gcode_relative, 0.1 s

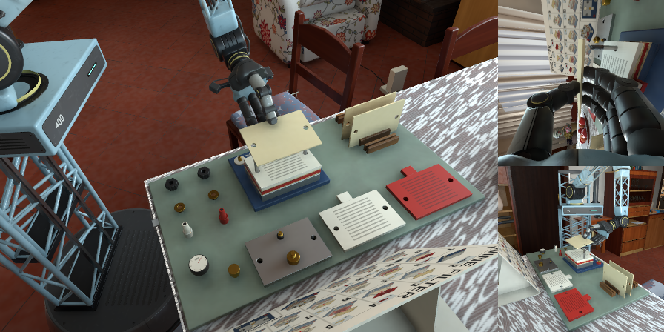R 614 35 181, 39 -88 -28, -11 26 -96, 0, tips 0 -12 175, 30 10 178, 0 10 178, -30 10 178. Base. Camera 630 -607 709, -9 68 -73, 100 3 -9

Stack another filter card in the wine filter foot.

G91 G1 X0.7 Y-1.1 Z-6.1
